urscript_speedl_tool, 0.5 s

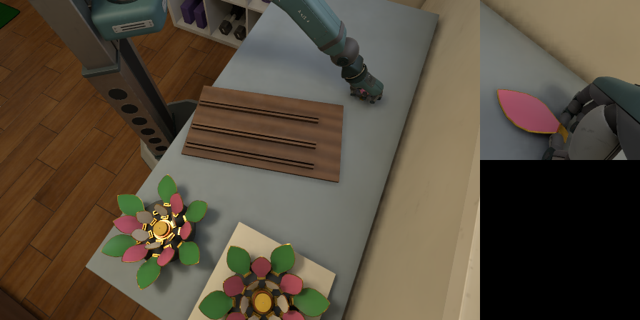R 399 714 524, 10 99 11, 89 -4 -45, 3, tips 18 33 106, 19 58 107, 6 44 72. Base. Camera 710, -4 92 39, 100 4 0

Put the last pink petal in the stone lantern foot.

speedl(in_tool([0.005, 0.002, -0.038, 0.00, 0.00, 0.00]), a=5)
rq_move(255)
set_thumb([-0.001, 0.002, -0.001])
set_index([0.000, -0.005, 0.000])
set_middle([0.000, 0.000, -0.010])
set_base([0.000, 0.000, 0.000])
